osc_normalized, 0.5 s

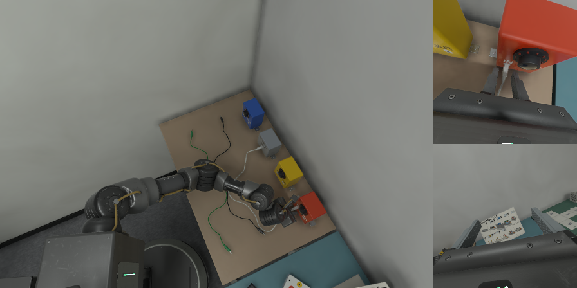R 473 -446 508, 99 13 -7, 12 -98 -13, 110. L 706 283 50, 59 21 -78, 34 -94 0, 28. Base. Camera 396 77 1200, 0 43 -90, 100 -7 -3

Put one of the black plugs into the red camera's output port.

[0.000, 0.000, 0.000, 0.000, 0.000, 0.000, -1.00, -0.379, -0.093, 0.237, -0.011, -0.079, -0.315, 0.48, 0.000, 0.000, 0.000]
